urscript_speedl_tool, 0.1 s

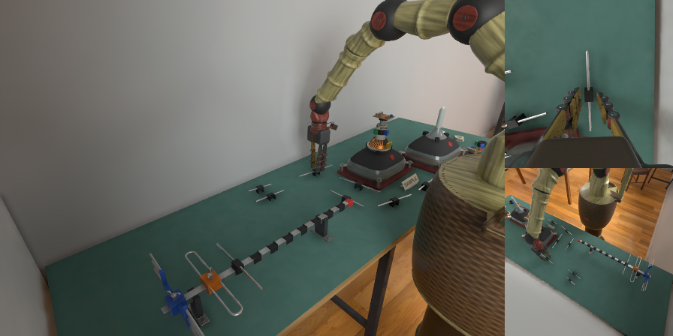R 254 623 1182, 0 100 0, -49 0 87, 34. Base. Camera 1432, -2 47 88, 100 5 0

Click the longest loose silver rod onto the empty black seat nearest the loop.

speedl(in_tool([-0.001, -0.003, 0.030, 0.00, 0.00, 0.00]), a=5)
rq_move(238)
set_base([0.000, 0.000, 0.00])
